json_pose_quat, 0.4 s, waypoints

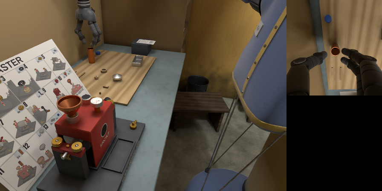R 898 -341 937, 0 -1 -100, -98 21 0, 41, tips 0 -33 177, 15 31 178, -15 32 178. Camera 420 673 1293, 13 -83 -55, -98 -18 3
{"arm": {"position": [0.898, -0.341, 0.937], "rotation": [0.004, 0.630, -0.776, 0.002], "gripper": 0.041, "thumb": [0.000, -0.033, 0.177], "index": [0.015, 0.031, 0.178], "middle": [-0.015, 0.032, 0.178]}}

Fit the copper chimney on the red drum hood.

{"arm": {"position": [0.896, -0.341, 0.895], "rotation": [0.003, 0.631, -0.776, 0.003], "gripper": 0.042, "middle": [-0.015, 0.031, 0.178]}}
